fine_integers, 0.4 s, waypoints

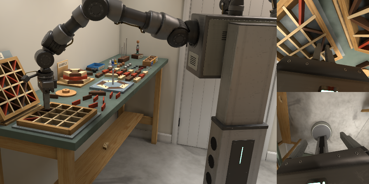R 367 -120 303, 0 0 -100, 0 -100 0, 110. L 53 830 50, -1 0 -100, 95 32 -1, 15. Base. Camera -1171 665 505, 93 -18 -30, -18 -98 5
36726,-11984,30317,31407,7,-6,11000,5322,83041,4979,-18304,-25475,48,1487,0,0,0

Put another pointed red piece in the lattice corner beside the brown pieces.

36723,-12056,30302,31418,6,-6,11000,15197,73652,6632,-12159,-28921,11,1787,-3,-1,3
